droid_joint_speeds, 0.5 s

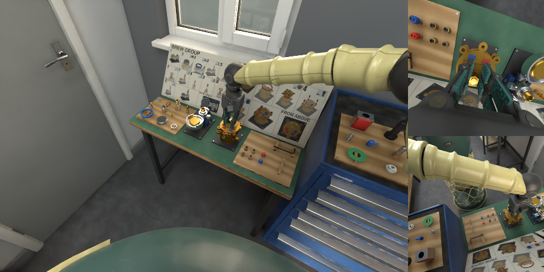R joints 106 -2 60 80 113 65 -105, 742 229 866, 0 -1 -100, 5 100 -1, 19. Torso joints 625. Camera 121 37 1472, 59 31 -74, 46 -89 0

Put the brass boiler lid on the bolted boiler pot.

[-0.04, -0.01, -0.02, -0.01, -0.03, -0.03, 0.01, 1.00, 0.000]
